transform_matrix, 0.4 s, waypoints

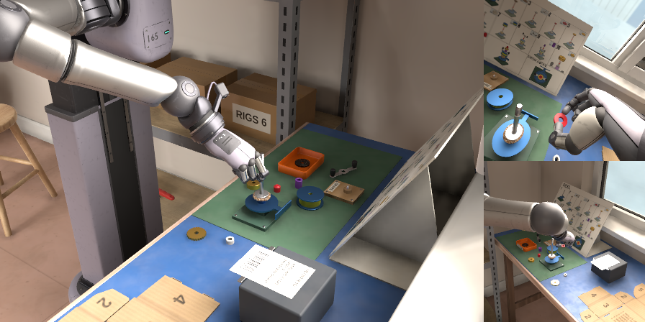R 465 -143 127, 6 37 -93, 99 -16 0, 9, tips 14 23 91, 15 53 92, 6 37 54, -8 34 48. Base. Camera 931 -831 652, -50 70 -51, 82 57 -1
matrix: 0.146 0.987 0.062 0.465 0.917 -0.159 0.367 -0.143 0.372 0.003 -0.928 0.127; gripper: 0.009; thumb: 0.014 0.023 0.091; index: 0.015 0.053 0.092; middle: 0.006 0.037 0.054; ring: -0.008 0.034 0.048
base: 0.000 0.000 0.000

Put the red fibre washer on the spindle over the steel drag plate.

matrix: 0.146 0.988 0.059 0.450 0.917 -0.157 0.367 -0.080 0.372 0.001 -0.928 0.150; gripper: 0.000; thumb: 0.014 0.030 0.088; index: 0.016 0.046 0.089; middle: 0.006 0.038 0.053; ring: -0.008 0.035 0.048
